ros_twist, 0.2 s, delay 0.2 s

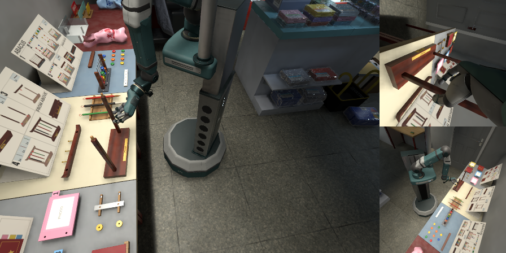R 207 492 945, 71 50 -50, -59 81 -3, 16, tips 15 25 124, 21 69 125, 7 44 66. Base. Camera -296 824 1576, 24 -55 -80, -90 -44 4

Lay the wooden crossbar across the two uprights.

twist: {linear: {x: -0.051, y: -0.036, z: 0.036}, angular: {x: 0.00, y: 0.00, z: 0.08}}
gripper: {position: 0.017}
thumb: {thumb_x: 0.000, thumb_y: 0.000, thumb_z: 0.000}
index: {index_x: 0.000, index_y: 0.000, index_z: 0.000}
middle: {middle_x: 0.000, middle_y: 0.000, middle_z: 0.000}
cmd_vel: {linear: {x: 0.000, y: 0.000}, angular: {z: 0.00}}
